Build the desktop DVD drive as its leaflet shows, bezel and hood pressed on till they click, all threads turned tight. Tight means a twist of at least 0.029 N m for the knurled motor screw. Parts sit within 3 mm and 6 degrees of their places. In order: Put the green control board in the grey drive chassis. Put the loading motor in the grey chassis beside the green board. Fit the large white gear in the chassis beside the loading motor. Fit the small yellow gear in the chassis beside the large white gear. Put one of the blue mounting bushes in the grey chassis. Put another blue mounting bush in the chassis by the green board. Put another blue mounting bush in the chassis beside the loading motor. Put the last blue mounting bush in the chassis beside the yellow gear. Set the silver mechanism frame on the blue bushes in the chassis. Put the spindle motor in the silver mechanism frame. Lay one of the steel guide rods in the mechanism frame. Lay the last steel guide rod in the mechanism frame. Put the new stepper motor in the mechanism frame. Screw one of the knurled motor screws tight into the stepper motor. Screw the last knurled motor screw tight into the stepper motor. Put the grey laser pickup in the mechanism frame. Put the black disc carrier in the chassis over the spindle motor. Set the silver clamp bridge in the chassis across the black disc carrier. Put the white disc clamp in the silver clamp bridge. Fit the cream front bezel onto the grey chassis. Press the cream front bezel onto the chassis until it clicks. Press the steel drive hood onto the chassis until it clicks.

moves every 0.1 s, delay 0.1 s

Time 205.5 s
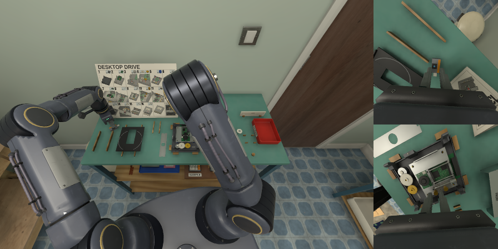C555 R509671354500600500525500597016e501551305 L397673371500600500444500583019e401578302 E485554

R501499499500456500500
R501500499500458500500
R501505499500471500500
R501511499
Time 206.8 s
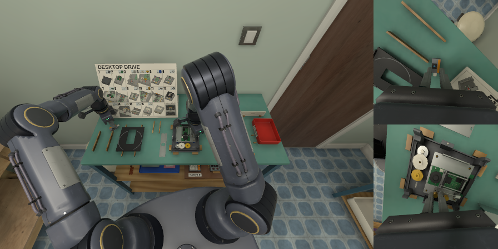C555 R509674354500600500460500592010e510550310 L397673371500600500444500583019e401578302 E485554

hold
R501499499500501500500
R501499499500517500500
R500499499500538500500
R500499499500550500500
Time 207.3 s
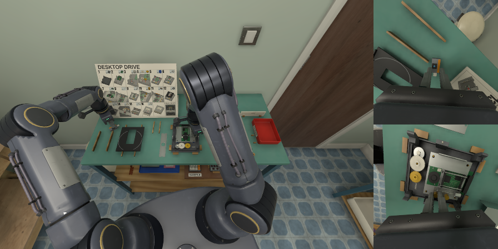C555 R509674354500600500475500597010e509551310 L397673371500600500444500583019e401578302 E485554

R500499500501552500500
R501499500501535500500
R501499500501516500500
hold
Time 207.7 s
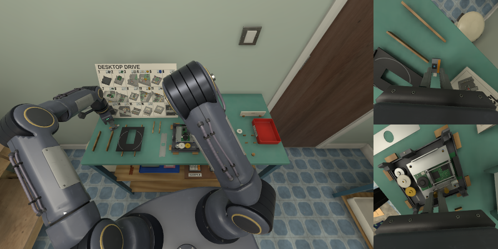C555 R509674354500600500534500594010e501553307 L397673371500600500444500583019e401578302 E485554

hold
R501499500500499500510
R501499500500500500505
hold
R501499500501500500500
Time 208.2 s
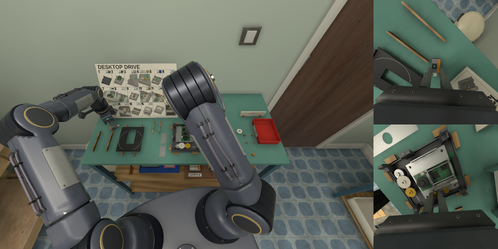C555 R509674354500600499535501594010e500554307 L397673371500600500444500583019e401578302 E485554

hold
hold
hold
R501494499
